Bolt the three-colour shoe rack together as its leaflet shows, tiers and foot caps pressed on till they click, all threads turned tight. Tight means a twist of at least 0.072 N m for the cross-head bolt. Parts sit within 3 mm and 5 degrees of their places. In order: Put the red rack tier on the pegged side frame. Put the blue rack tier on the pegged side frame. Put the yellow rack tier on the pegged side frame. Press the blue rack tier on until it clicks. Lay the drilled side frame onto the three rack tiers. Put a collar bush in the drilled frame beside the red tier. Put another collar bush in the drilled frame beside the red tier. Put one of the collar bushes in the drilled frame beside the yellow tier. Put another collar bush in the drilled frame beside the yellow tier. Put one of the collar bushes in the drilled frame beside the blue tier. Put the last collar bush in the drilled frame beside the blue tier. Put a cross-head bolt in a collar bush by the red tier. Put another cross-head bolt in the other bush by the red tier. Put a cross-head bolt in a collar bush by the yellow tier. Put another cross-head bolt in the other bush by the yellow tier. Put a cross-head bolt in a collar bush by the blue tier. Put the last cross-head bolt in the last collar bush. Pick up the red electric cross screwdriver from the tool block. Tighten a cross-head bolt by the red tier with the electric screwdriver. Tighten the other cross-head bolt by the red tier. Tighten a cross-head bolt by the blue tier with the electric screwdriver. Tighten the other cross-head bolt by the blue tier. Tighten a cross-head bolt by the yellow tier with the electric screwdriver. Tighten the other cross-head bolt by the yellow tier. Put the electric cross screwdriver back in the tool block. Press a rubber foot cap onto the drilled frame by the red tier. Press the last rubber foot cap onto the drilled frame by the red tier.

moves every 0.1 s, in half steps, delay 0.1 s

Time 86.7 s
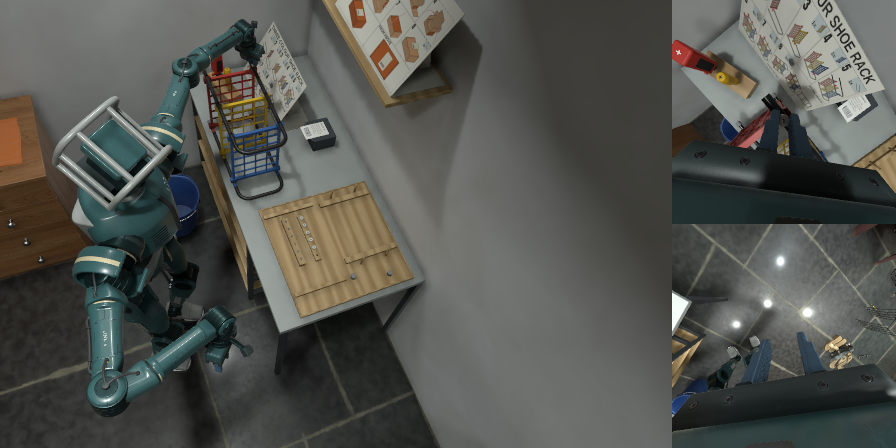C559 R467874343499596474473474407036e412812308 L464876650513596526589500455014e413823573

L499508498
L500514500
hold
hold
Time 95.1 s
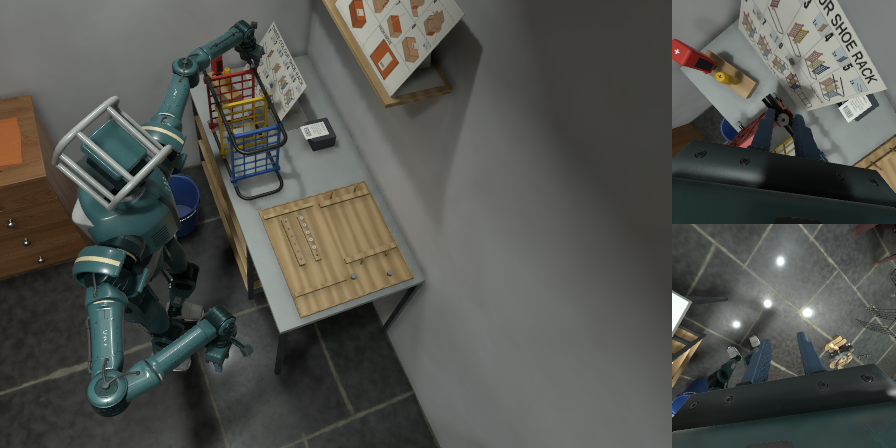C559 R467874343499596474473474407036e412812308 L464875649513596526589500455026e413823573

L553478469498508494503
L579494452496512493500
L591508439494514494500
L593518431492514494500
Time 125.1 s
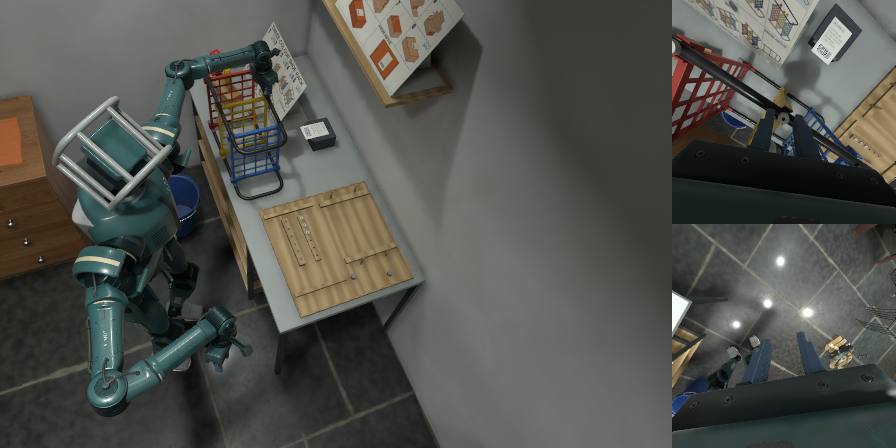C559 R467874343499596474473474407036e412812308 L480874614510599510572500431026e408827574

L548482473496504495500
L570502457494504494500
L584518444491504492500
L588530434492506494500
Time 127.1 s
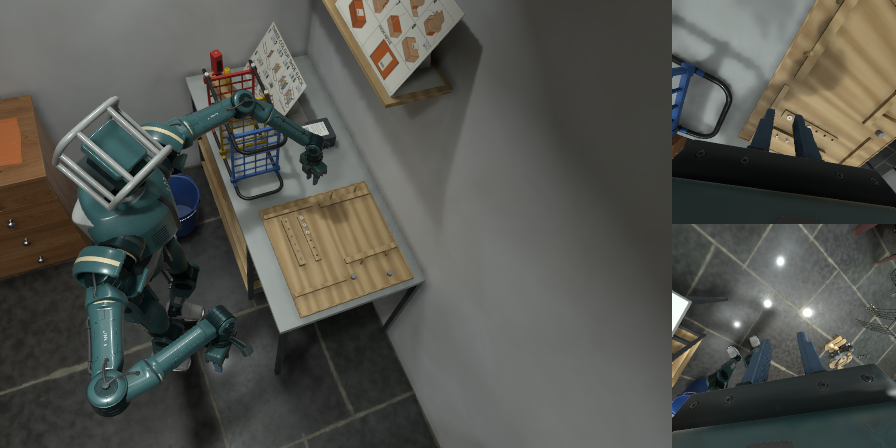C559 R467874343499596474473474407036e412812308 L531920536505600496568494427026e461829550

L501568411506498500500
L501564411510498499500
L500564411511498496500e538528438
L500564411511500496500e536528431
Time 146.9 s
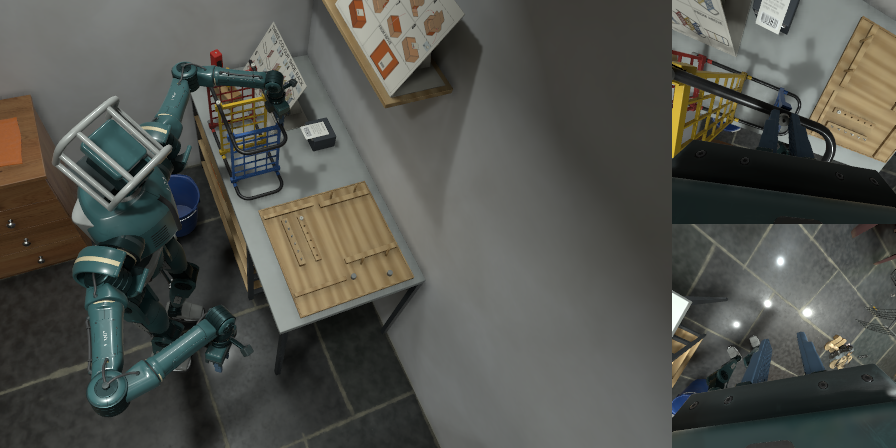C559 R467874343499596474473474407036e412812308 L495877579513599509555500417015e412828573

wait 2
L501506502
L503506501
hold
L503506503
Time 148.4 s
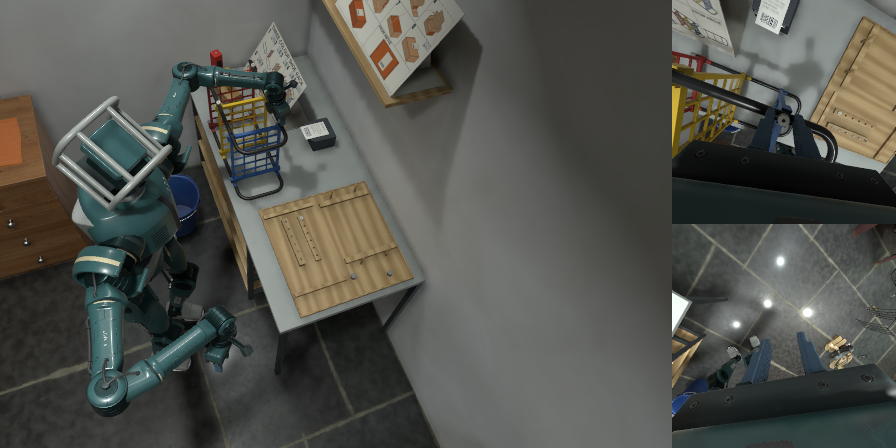C559 R467874343499596474473474407036e412812308 L496878579513599509555500417027e413827573

L502480499
L506464498
L519468494
L536486488499498503500
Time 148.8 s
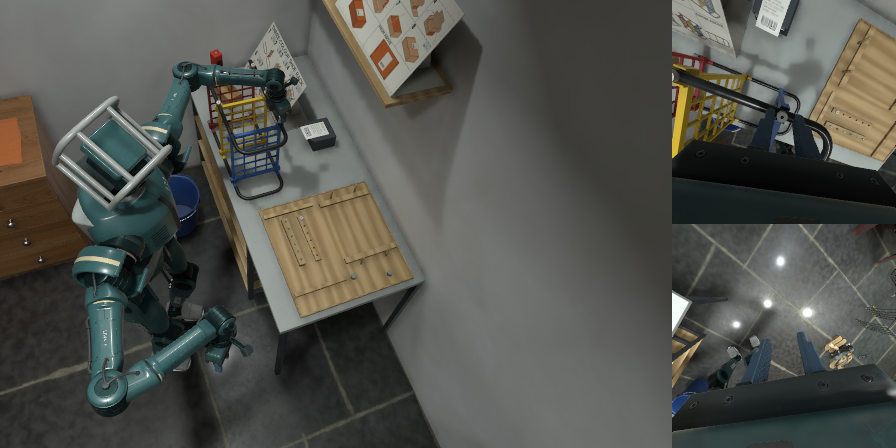C559 R467874343499596474473474407036e412812308 L496873579513599508555500416027e413827573

L560514478499496503500
L576538468499494503500
L578556461499494503500
L574564456497494503500
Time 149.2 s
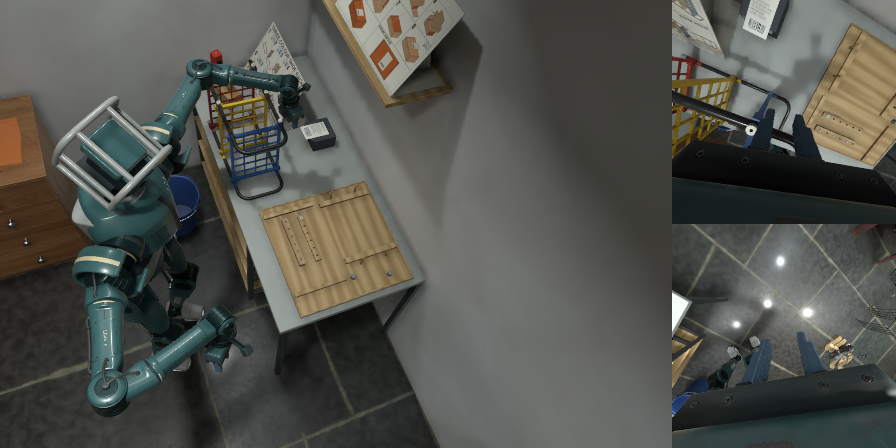C559 R467874343499596474473474407036e412812308 L511879572510599508558500419027e430819570

L564572451495494504500
L557576445495494504500
L550580443499492504500
L545580440501492502500
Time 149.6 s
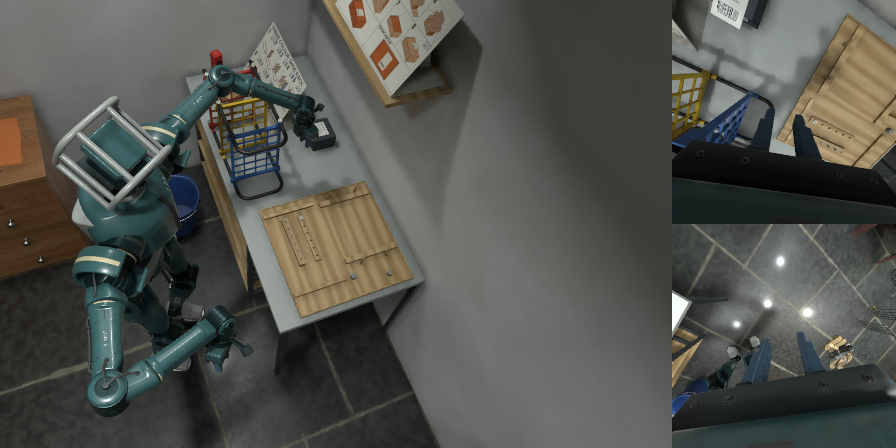C559 R467874343499596474473474407036e412812308 L524895561506600506562501421027e448819561

L538582438501492502500
L531582435500490500500
L521582432500490500500
L512582428497490499500e538532462
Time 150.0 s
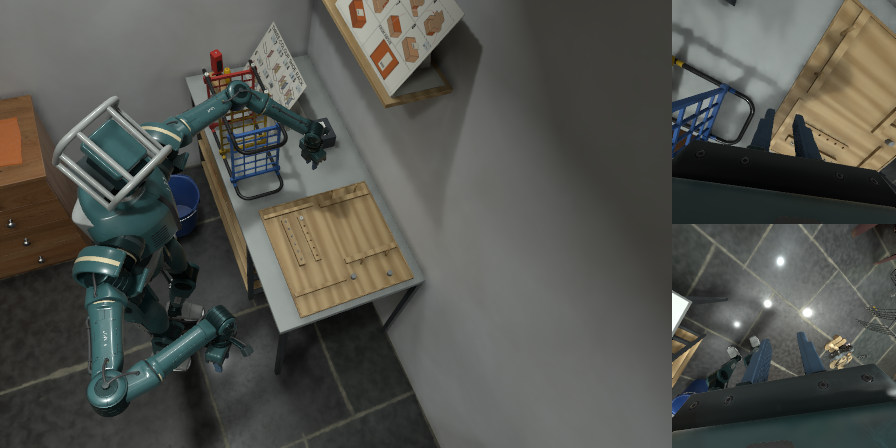C559 R467874343499596474473474407036e412812308 L530910549505600506567502425027e457824554

L499582429497490499500e534526463
L490580427499490498500
L484580427501490497500
L480578429504488494500
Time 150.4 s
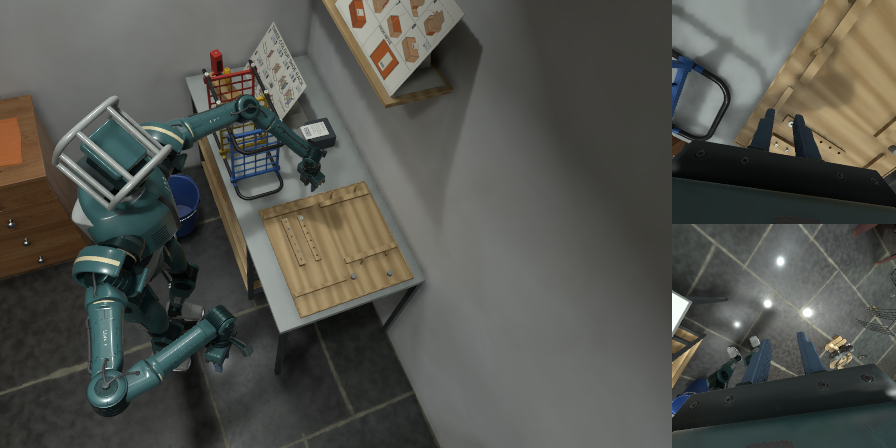C559 R467874343499596474473474407036e412812308 L529930532505600506573501431027e466832545

L479578431506488494500e517542469
L481576437506492494500
L485568456504494494500
L494552477503496495500
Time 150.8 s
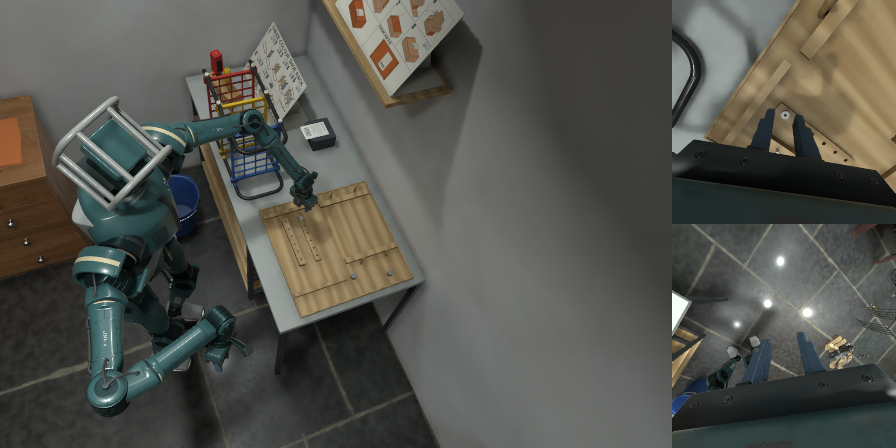C559 R467874343499596474473474407036e412812308 L525946519508599511577501436027e469840537

L497528492
L499508496
L500500500
hold
L500504500
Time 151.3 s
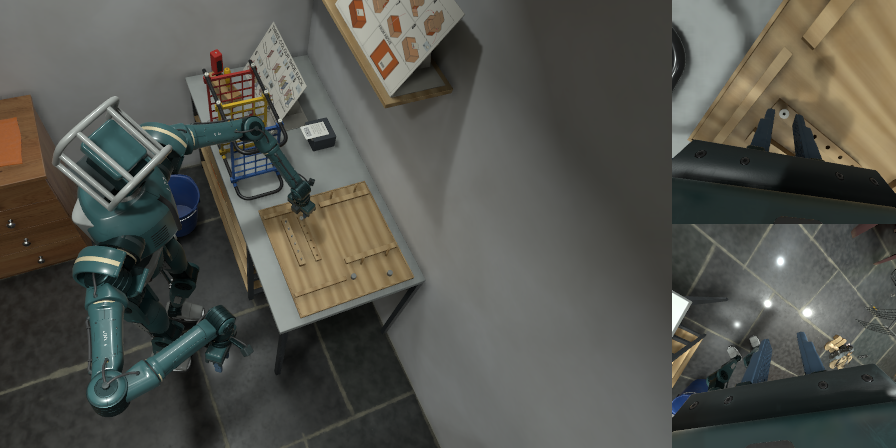C559 R467874343499596474473474407036e412812308 L524949518510599512578500437027e470843536

L501520497
L501536496
L501538496
L499530498
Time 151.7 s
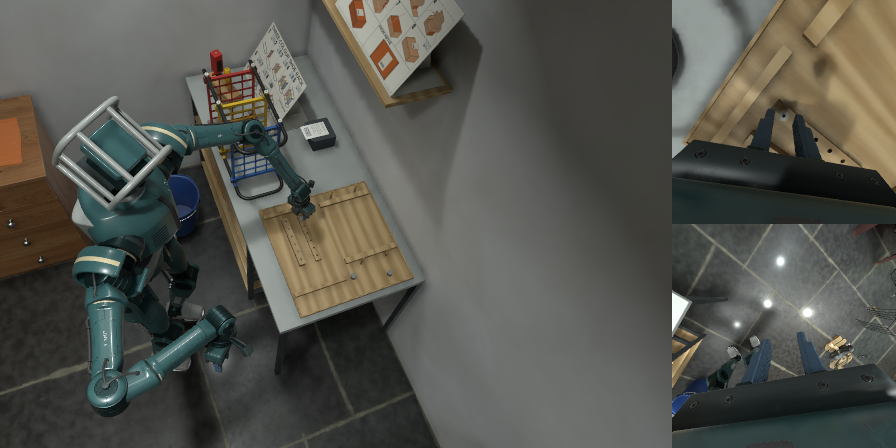C559 R467874343499596474473474407036e412812308 L524954517509599511578500437027e470847533

L500516500
hold
hold
L500500500502500499474
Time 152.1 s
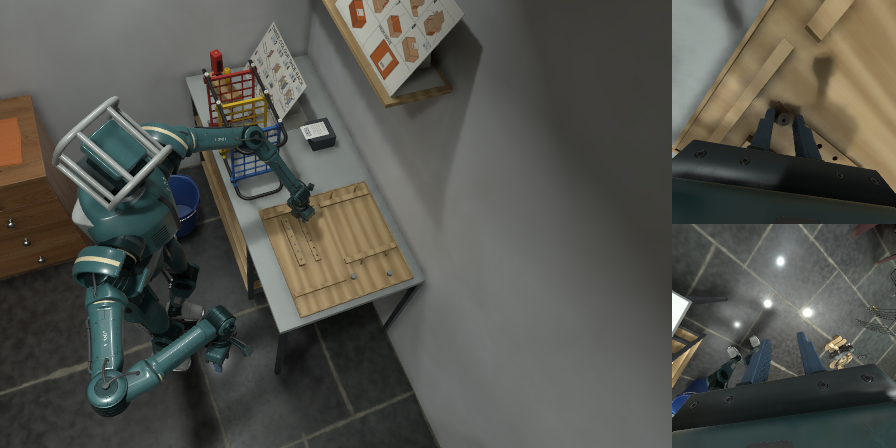C559 R467874343499596474473474407036e412812308 L524957517510599511578500437027e470849532

hold
hold
hold
L500496500
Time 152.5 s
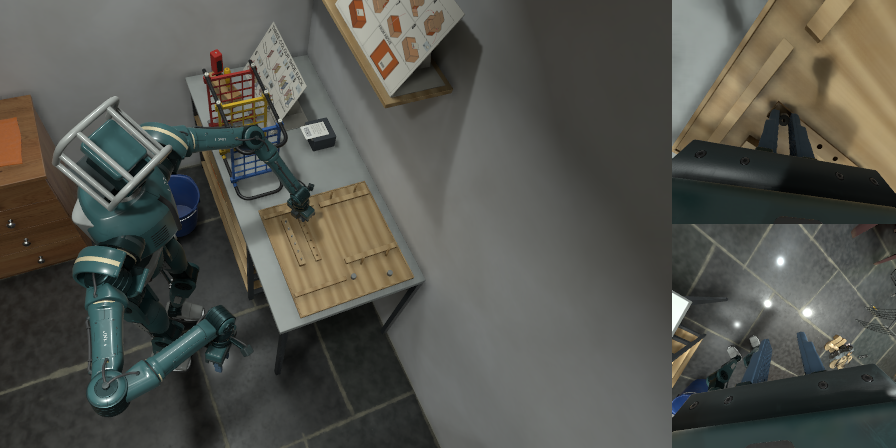C559 R467874343499596474473474407036e412812308 L524957517510599512578500437014e470849531

L500476500
L500452500498502501500
L499426498494506502500e496444537
L499410496493512504500e493438541
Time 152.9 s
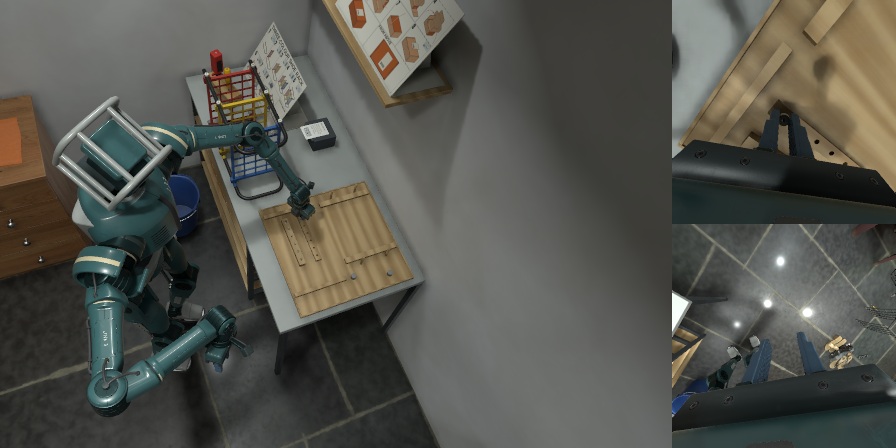C559 R467874343499596474473474407036e412812308 L524951517510599511577500436014e470842536

L497400492489522506500e479436549
L495396491483528506500e473444551
L491396492480532503500
L485398494480532498500
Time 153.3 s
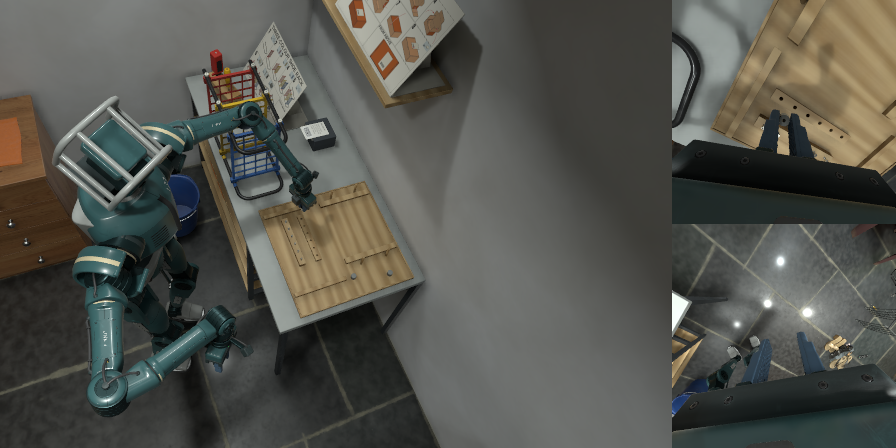C559 R467874343499596474473474407036e412812308 L524932516508600503568496426014e466832544

L477402499481532494500
L470404506480532490500
L461406511481530487500
L453406516484530484500
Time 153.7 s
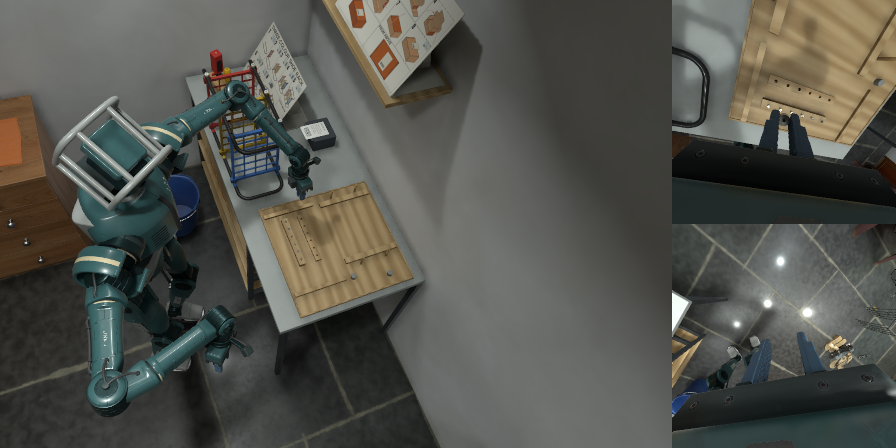C559 R467874343499596474473474407036e412812308 L519909516512598484546480413014e449823561

L448406520487528481500
L444410523492528482500
L442414528496528482500
L438418536499528484500
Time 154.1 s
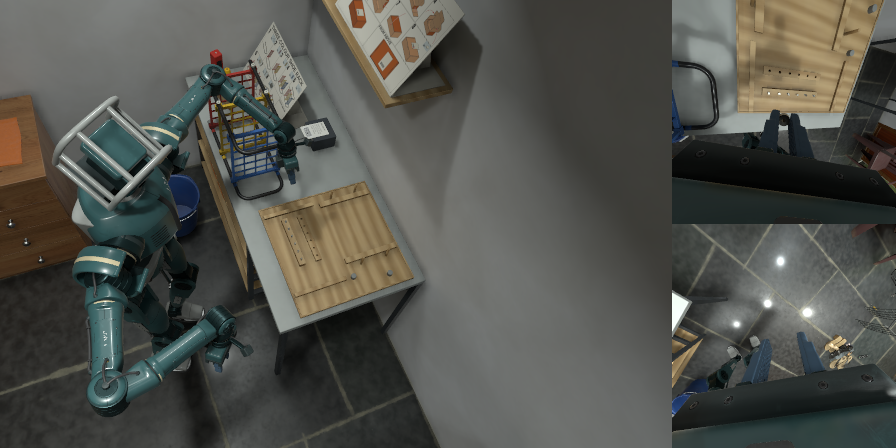C559 R467874343499596474473474407036e412812308 L509891520520595474527469409014e433822569

L434424543501526485500
L432432548504524486500e398524511
L428442556506524487500e400534504
L424454564507522489500e406536496
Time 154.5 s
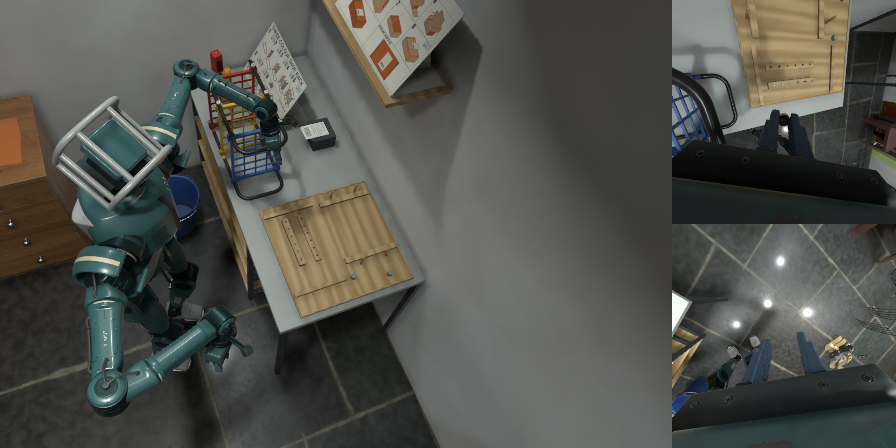C559 R467874343499596474473474407036e412812308 L496875529526592470505468405014e411826573

L419466567510520492500e406536490
L416476569513520496500e416534484
L410484564519522500500e420528481
L405492562525522504500e429522478
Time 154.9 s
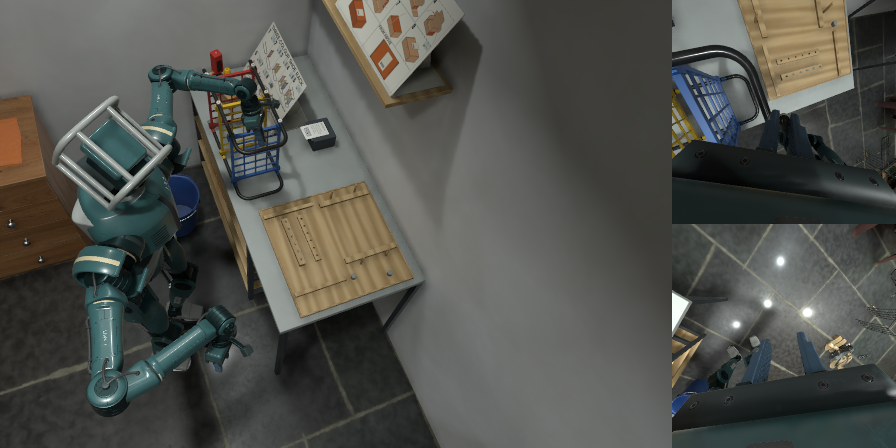C559 R467874343499596474473474407036e412812308 L479866542528592472488475404014e391833572

L403500556529522509500e433514476
L407506550530520513500e439506476
L420514540526518514500e451504479
L441522531521514512500e460500482
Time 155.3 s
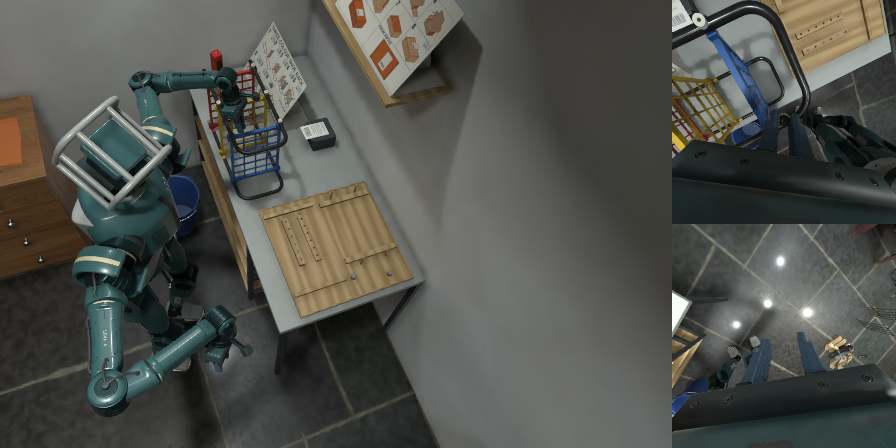C559 R467874343499596474473474407036e412812308 L457866555520597488471494404014e374837565

L467532520513508508500
L484534510
L494524502
hold
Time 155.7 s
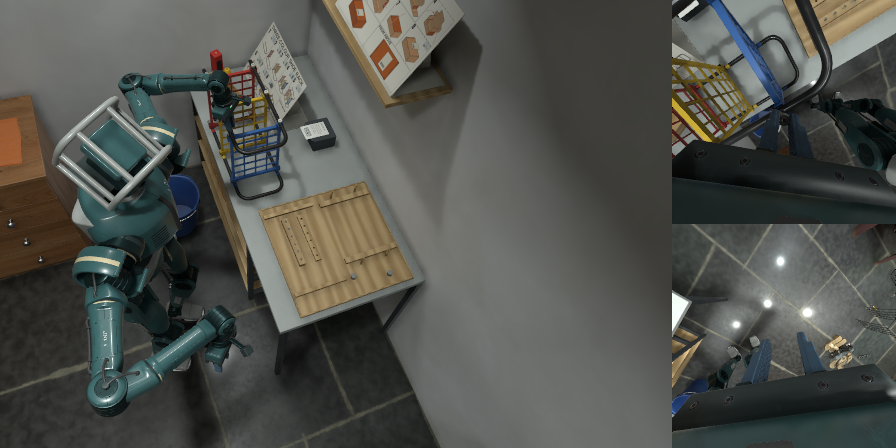C559 R467874343499596474473474407036e412812308 L451872558514599495466500406014e369837563

hold
hold
L503500501
L503504503
L503510503
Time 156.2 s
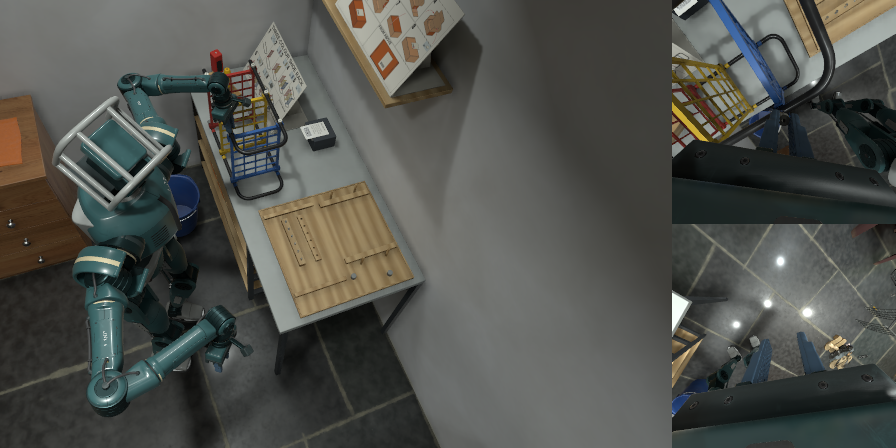C559 R467874343499596474473474407036e412812308 L451873558514599495467500406014e369837563

L501516502
L500516500
L499514498
L500514500
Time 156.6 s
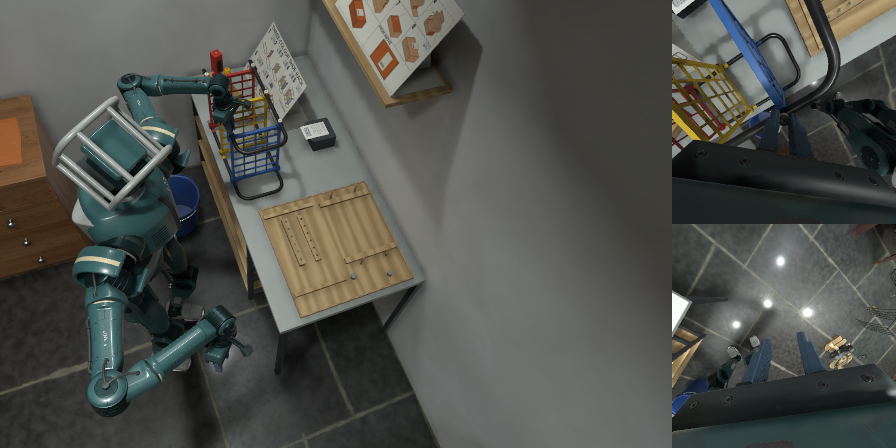C559 R467874343499596474473474407036e412812308 L451876558514599495467500406014e369837563

L500514500
hold
hold
hold
L498502501e502508499
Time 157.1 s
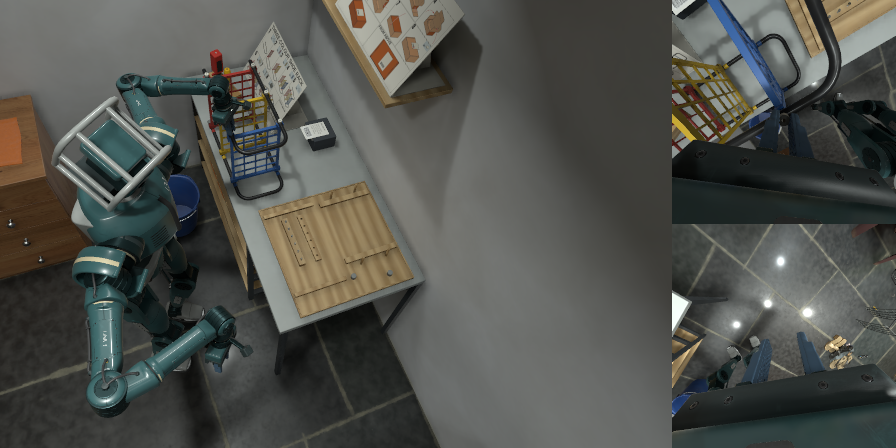C559 R466874343499596474473475407036e412812308 L451876558515599495467500406014e369837563

L498494501
L498496501
L500502500
L500510500
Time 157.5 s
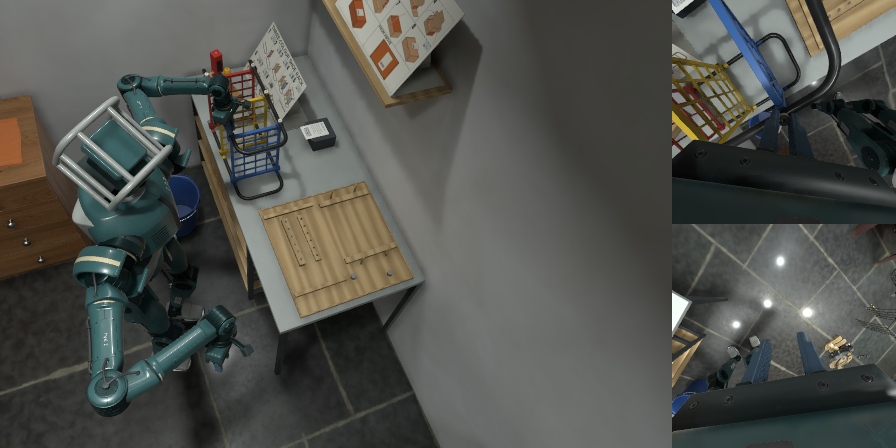C559 R467874343499596474473474407036e412812308 L451876559514599495467500406014e369838563

L501512502
hold
L501508502
hold
